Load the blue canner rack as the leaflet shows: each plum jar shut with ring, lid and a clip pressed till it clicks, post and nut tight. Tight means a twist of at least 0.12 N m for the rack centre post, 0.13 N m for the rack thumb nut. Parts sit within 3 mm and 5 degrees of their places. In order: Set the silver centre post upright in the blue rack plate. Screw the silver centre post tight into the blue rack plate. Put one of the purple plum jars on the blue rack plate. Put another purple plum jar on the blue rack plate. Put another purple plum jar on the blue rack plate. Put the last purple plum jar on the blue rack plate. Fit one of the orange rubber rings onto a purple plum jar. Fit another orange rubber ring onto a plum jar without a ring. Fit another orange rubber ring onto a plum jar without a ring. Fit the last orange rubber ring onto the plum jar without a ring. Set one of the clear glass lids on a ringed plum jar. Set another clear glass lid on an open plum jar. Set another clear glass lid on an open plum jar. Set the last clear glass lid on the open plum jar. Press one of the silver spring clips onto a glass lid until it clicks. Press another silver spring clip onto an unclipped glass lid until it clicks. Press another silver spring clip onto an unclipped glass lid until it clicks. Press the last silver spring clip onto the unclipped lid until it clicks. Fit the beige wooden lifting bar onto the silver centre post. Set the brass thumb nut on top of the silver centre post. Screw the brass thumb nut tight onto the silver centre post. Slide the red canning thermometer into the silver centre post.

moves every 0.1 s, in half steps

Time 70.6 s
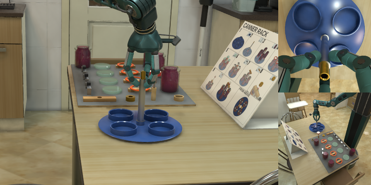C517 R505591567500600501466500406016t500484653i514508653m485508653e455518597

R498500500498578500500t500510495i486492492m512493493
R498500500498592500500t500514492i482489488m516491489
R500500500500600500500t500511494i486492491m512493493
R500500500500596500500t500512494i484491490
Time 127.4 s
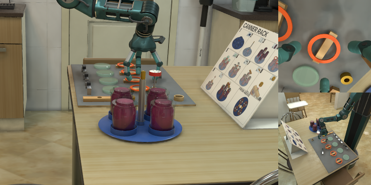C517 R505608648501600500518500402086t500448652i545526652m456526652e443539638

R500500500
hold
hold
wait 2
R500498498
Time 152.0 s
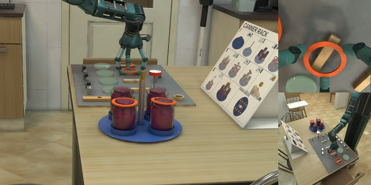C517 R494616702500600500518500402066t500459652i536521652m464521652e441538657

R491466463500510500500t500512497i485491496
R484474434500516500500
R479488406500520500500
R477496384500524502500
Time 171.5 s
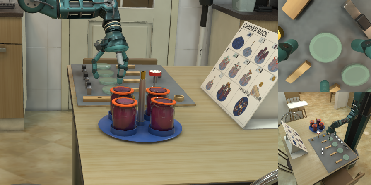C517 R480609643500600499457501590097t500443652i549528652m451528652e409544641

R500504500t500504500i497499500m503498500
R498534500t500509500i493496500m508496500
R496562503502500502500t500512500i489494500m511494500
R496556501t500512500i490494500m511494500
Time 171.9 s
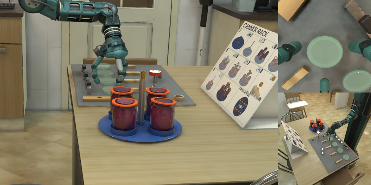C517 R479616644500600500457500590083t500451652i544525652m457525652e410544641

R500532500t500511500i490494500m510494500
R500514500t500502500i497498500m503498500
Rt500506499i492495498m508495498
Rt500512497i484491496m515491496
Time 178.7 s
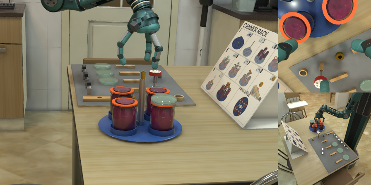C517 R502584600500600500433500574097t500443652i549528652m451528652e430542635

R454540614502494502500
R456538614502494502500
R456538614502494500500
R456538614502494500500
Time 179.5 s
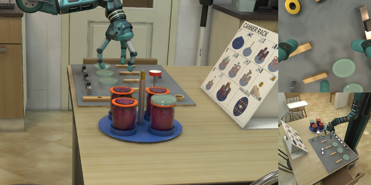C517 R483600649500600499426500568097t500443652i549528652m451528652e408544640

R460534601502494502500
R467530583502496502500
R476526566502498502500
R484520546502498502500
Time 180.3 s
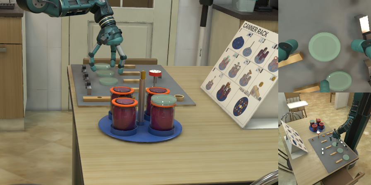C517 R474608671500600500424500565097t500443652i549528652m451528652e411544640

hold
R500536498t500507500i495497500m505497500
R500568498t500512500i490494500m510494500
R500560498t500512500i489494500m511494500
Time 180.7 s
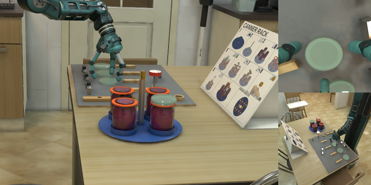C517 R474617671499600500424499565082t500451652i543525652m457525652e411544641

R502534500t500512500i489494500m511494500
R502514502t500501500i499499500m501499500
Rt500505499i494496499m506496499
Rt500510498i487492497m513492497
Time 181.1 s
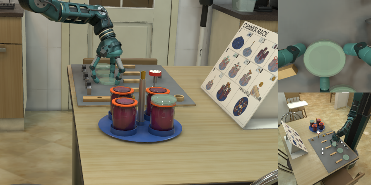C517 R474620671500600500424500565069t500457652i537521652m463522652e412544642

Rt500516497i480488495m520488495
hold
hold
R501490494
R501478486500502500500
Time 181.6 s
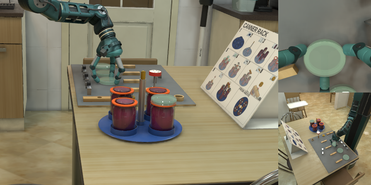C517 R475619670500600500424500565066t500459652i536521652m464521652e412544641

R504472467500508500500
R508472444500512500500
R510480413500518500500
R512488390498526500500
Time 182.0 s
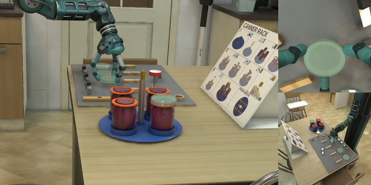C517 R476614656499600501432499573066t500459652i536521652m464521652e407544639

R511490374498530500500
R510484370498530498500
R506474367498530498500
R504464367498528498500
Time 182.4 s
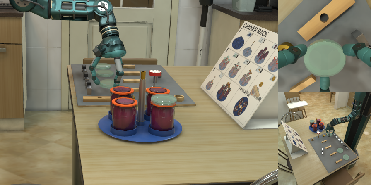C517 R478610628500600501450499586066t500459652i536521652m464521652e404544641

R503452371498528500500
R501442376496528501500
R502434380496526501500
R502432382498526500500
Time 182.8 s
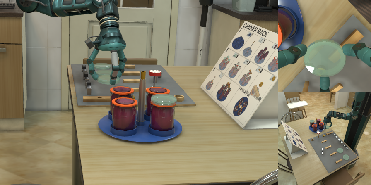C517 R478597601500600501468499595066t500459652i536521652m464521652e410544643

R508442377498528500500
R515454371498528500500
R525460371498530500500
R536462375498530500500
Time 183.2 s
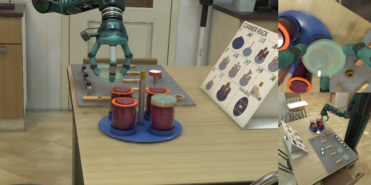C517 R482588574500600501489499599066t500459652i536521652m464521652e426543632

R543464390498526500500
R542472409498520502500
R540494430498516500500
R533518449498514500500
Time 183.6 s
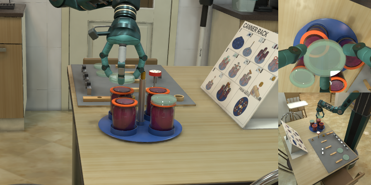C517 R491585556500600501504499600066t500459652i536521652m464521652e441536617

R522530467498510500500
R513530481
R505518493498502498500
R502504498
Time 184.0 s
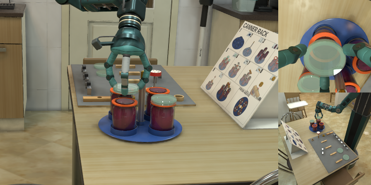C517 R493590552500600500507500600066t500459652i536521652m464521652e445533613

hold
hold
R498516502
R498530502
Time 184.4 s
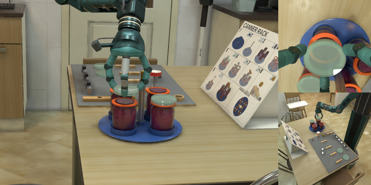C517 R493592552500600500507500600066t500459652i536521652m464521652e445533613

R498530500
R500522500
R498514500
R498512500
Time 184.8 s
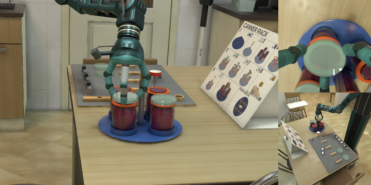C517 R493596552500600500507500600066t500459652i536521652m464521652e445533613

R500508500
R500504500
R500502500
hold
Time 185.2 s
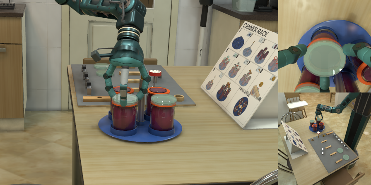C517 R493598552500600500507500600066t500459652i536521652m464521652e445533613

hold
Rt500510498i486492497m514492497
Rt500504499i495497499m505497499
Rt500499500i501500500m499500500
R500496500t500499500
R500482500t500498500i501501500m499501500
R500464500t500498500i502501500m498501500
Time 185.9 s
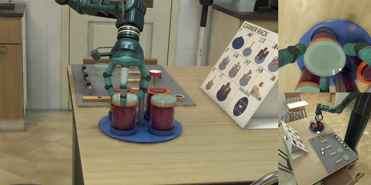C517 R493596552500600500507500600070t500457652i538522652m462522652e445533613

R500440502t500494500i505503500m495503500
R499424506500498500500t500489500i510506500m490506500
R497422519t500488500i511506500m489506500
R494434536500496500500
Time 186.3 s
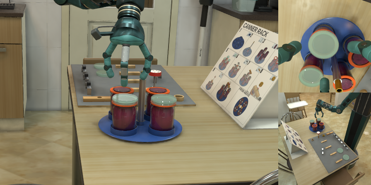C517 R493581554500600499506500600089t500447652i546526652m454526652e444534614

R491458559500492502500
R487482582500490502500
R482508603502488502500
R481524617502486500500
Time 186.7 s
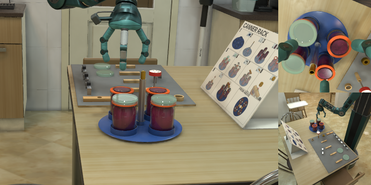C517 R490576570500600499499501600097t500443652i549529652m451529652e438539624

R480530624502484500500
R480530624500484502500
R481532626500484502500
R481532626502486500500
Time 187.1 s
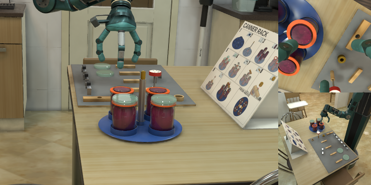C517 R486583597500600499488501599098t500443652i550529652m451529652e424544637

R480532624502486500500
R480532624502484500500
R481532626502484500500
R481534626504484501500
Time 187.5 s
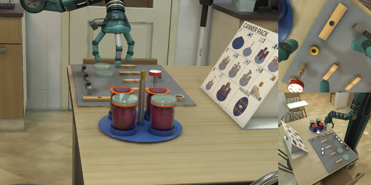C517 R481589624500600498476502597098t500443652i550529652m451529652e412544642

R481534626504484501500
R481532626502484502500
R481532626502486500500
R481532628504486499500
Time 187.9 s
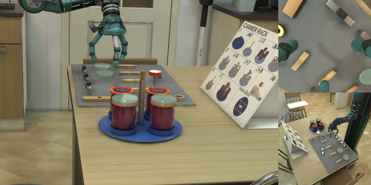C517 R477596651500600498465502594098t500443652i550529652m451529652e411544641

R481532628502484502500
R483532627502484502500
R483532625502484502500
R481530619502486502500
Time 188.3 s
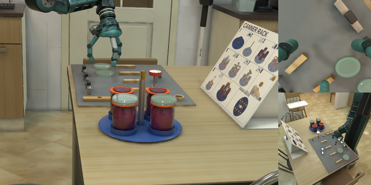C517 R472603677501600498455502589098t500443652i550529652m451529652e418544647

R485526605502488502500
R488524588504490501500
R491520563504492501500
R495514540
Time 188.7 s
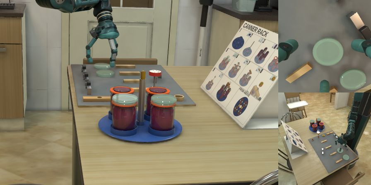C517 R469608696500600499448501585098t500443652i550529652m451529652e423542657

R497506519
hold
R500500502500498500500
hold
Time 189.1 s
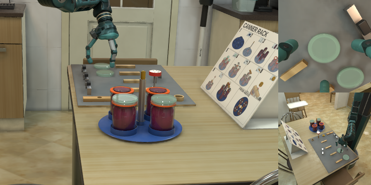C517 R469609699500600500447500585098t500443652i550529652m451529652e424542659

hold
R502534500t500503500i497498500m503498500
R504564499t500509500i492495500m508495500
R502556500500502500500t500512500i489494500m511494500
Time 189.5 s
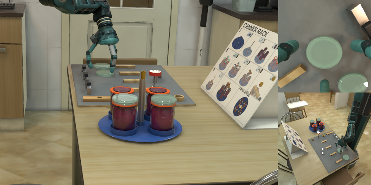C517 R469616699500600500447500585091t500446652i547527652m453527652e425541661

R502532500502502500500t500512500i489494500m511494500
R500514500t500511500i490494500m510494500
Rt500502500i496498500m504498500
Rt500506498i489494498m510494498
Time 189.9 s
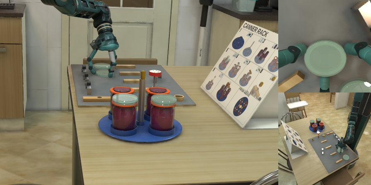C517 R469620699500600501447499585069t500458652i539522652m463521652e426541662

Rt500512497i482490496m516491496
Rt500515496i480488494m519489494
Rt500516496i478487494m519489494
R502500498
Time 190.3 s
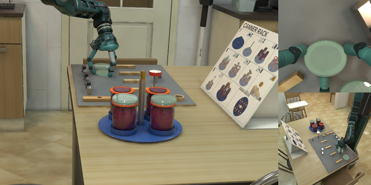C517 R469620699500600501447499585066t500460652i537521652m465520652e426541662

R503490495t500515497
R504480487i479488494
R504474469
R509474448
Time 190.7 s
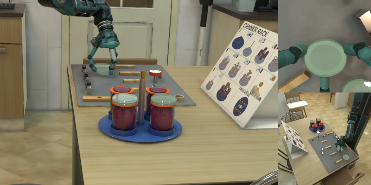C517 R470616694500600500447500585065t500460652i537521652m465520652e424542658

R514482420
R520492397
R523498382
R528498375
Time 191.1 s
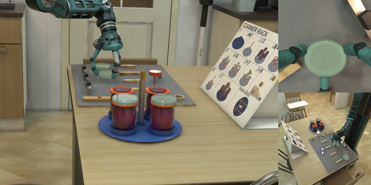C517 R475614672499600501447499585065t500460652i537521652m465520652e417544646

R531496372
R533492372
R538488373
R544486376
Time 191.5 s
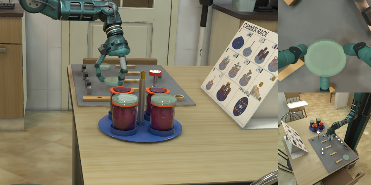C517 R482612644499600501447498585065t500460652i537521652m465520652e410544641

R549480379
R553472380
R558460386
R559452389
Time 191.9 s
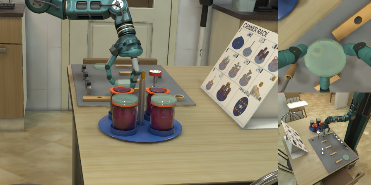C517 R494606619500600501447499585065t500460652i537521652m465520652e417544641

R560442395
R561438399
R563442401
R561452403
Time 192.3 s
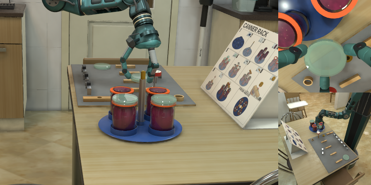C517 R507594597500600501447499585065t500460652i537521652m465520652e433542635

R555468414
R548482428
R535492449
R522494465
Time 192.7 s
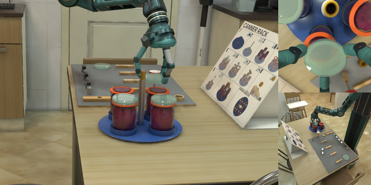C517 R516590583500600501447499585065t500460652i537521652m465520652e446536626

R511496484
hold
Ri480487494m518489495
Ri480487494m518489495
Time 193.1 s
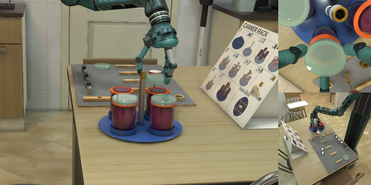C517 R517590582500600500447500585066t500460652i537521652m465520652e448535625

Ri480487494m518489495
Ri480487494m519489495
R500508502i480487494
R502522502498500500500i480487494
R502528502i480487494
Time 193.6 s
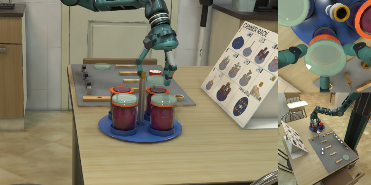C517 R517592582500600500447500585065t500460652i537521652m465520652e448535625

R502524502i480486494
R500518500i480486494
R500514500i480486494
R498510500i480486494
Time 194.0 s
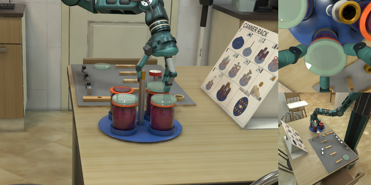C517 R517597582500600500447500585065t500460652i537521652m465520652e448535625

R500506500i480486494m518488494
R500504500i480486494m518488494
Ri480486494m518488494
Ri480486494m518488494
Ri480486494m518488494
Ri480486494m518488494
Rt500507499i490493498m510494498
R498500500500502500500t500499500i499500500m500500501
